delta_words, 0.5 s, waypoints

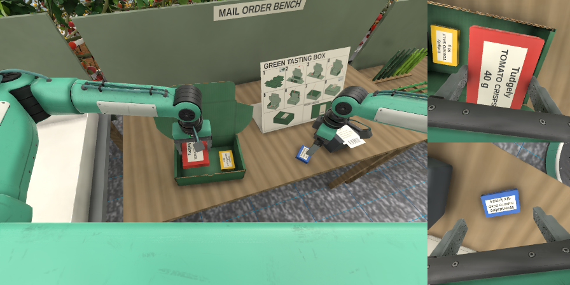R 390 550 379, 1 100 0, -60 0 -80, 101. L -68 509 327, -1 100 -1, -99 -1 -13, 87. Base. Head 0 55. Camera 639, 0 82 57, 100 0 0

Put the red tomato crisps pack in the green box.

R left 1 tipaway 0 L right 10 down 94 away 3 tipaway 1 close 2 B500500500
